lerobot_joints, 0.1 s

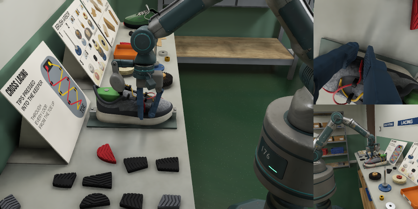R joints 20 34 94 13 52 80, 592 -160 914, 7 16 -98, 95 -31 1, 16. Torso joints 118. Base. Camera 849 650 1502, -29 -79 -54, -94 34 2
{"j1.pos": 20.1, "j2.pos": 33.6, "j3.pos": 94.5, "j4.pos": 12.8, "j5.pos": 51.9, "j6.pos": 80.2, "grip.pos": 18, "t1.pos": 118.4, "forward.pos": 0.0, "left.pos": 0.0, "turn_left.pos": 0.0}

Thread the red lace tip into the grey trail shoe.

{"j1.pos": 20.4, "j2.pos": 33.5, "j3.pos": 94.8, "j4.pos": 12.8, "j5.pos": 51.7, "j6.pos": 79.9, "grip.pos": 18, "t1.pos": 118.4, "forward.pos": 0.0, "left.pos": 0.0, "turn_left.pos": 0.0}
